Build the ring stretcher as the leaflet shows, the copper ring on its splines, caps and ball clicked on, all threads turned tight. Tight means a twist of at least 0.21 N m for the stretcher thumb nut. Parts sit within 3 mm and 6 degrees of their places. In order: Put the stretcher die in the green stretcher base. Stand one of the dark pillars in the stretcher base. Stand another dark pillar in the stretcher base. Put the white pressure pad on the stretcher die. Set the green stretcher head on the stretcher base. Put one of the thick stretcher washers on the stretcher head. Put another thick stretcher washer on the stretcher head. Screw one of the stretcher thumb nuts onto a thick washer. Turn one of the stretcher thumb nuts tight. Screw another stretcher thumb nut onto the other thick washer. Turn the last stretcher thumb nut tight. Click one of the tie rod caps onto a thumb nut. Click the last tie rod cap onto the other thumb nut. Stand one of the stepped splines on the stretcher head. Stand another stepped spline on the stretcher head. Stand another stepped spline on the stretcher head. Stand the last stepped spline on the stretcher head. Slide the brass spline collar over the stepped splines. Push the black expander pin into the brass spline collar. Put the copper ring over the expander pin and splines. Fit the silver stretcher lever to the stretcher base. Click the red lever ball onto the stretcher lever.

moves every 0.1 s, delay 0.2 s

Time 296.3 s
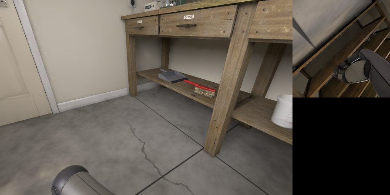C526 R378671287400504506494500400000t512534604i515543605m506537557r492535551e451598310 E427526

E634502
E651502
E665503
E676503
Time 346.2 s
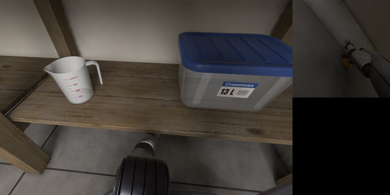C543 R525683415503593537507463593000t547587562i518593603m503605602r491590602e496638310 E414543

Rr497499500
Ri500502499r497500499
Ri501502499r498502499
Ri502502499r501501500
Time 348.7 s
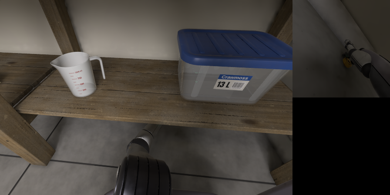C543 R525684415503593537507463593000t547587562i518594602m503605602r489590602e491636312 E414543

B500567500
B500567500
B500564500
B500560500
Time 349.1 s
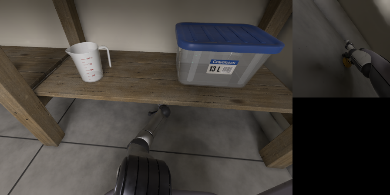C543 R525683415503593537507463593000t547587562i518594602m503605602r489590602e491636313 E414543

B500554500
B500546500
B500535500
B500524500
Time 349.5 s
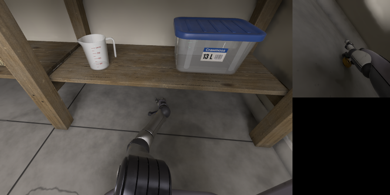C543 R525683415503593537507463593000t547587562i518594602m503605602r489590602e491636313 E414543

B500512500
hold
hold
hold
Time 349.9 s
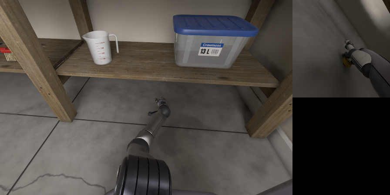C543 R525683415503593537507463592000t547587562i518594602m503605602r489590602e491636313 E414543

hold
hold
B500504500
B500512500
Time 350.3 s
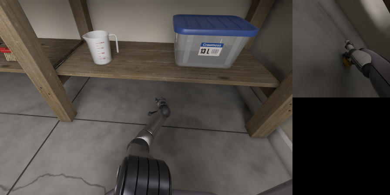C543 R525684415503593537507463593000t547587562i518594602m503605602r489590602e491636313 E414543

B500524500
B500535500
Rr501499501 B500545500
B500553500
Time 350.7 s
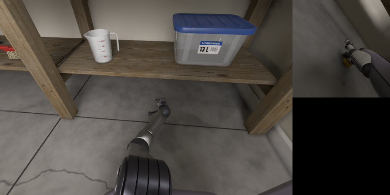C543 R525684415503593537507463593000t547587562i518595602m503605602r489590602e491636314 E414543

B500560500
B500565500
Rr500501499 B500567500
Ri500501500r500502499 B500568500
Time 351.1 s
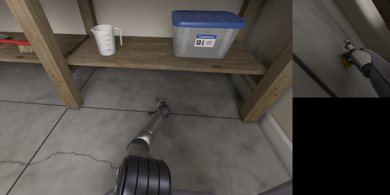C543 R525683415503593537507463593000t547587562i518595602m503605602r490590603e491636316 E414543

B500567500
Rr500500499 B500564500
Ri500502499r500499500 B500558500
B500550500
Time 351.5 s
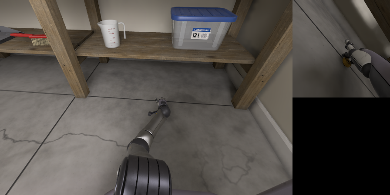C543 R525683415503593537507463593000t547587562i518594602m503605602r490592602e491636316 E414543

Rr500499501 B500542500
B500532500
Rr500498501 B500522500
B500510500
